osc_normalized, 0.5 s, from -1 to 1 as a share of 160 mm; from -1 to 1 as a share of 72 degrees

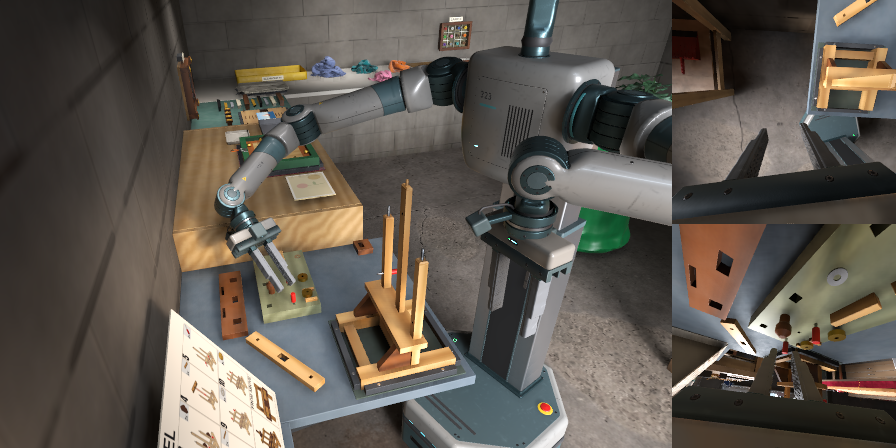R 663 -179 79, -13 78 -62, -99 -16 0, 26. L 514 332 260, -4 1 -100, -16 -99 -1, 60. Base. Camera 1054 623 759, -49 -71 -50, -81 58 -3

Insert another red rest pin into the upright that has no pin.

[-0.028, 0.147, -0.114, 0.000, 0.000, 0.000, 0.59, -0.001, 0.002, 0.000, 0.000, 0.000, 0.000, 0.07, 0.000, 0.000, 0.000]
